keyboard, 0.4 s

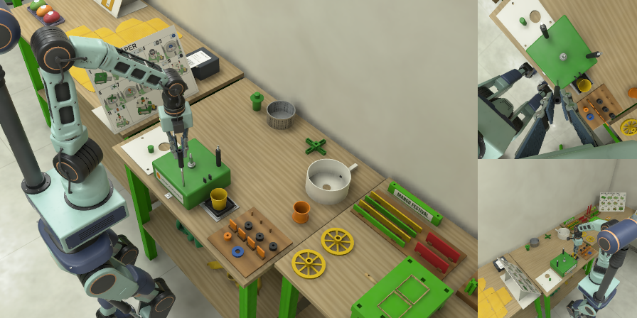R -196 1227 1206, 0 100 0, 96 0 27, 16. Base. Camera 2264, 0 72 69, 100 0 0

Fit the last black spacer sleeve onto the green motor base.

> f33 s1 x16
